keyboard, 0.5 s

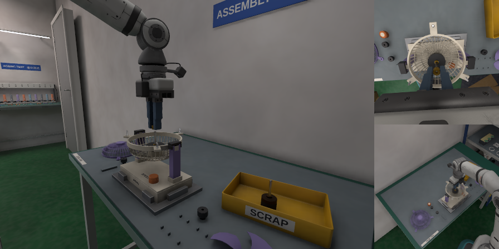R -88 97 493, 0 100 0, 69 0 -73, 15. Base. Camera 275, 0 19 98, 100 -1 0

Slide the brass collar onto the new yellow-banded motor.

> f12 x5
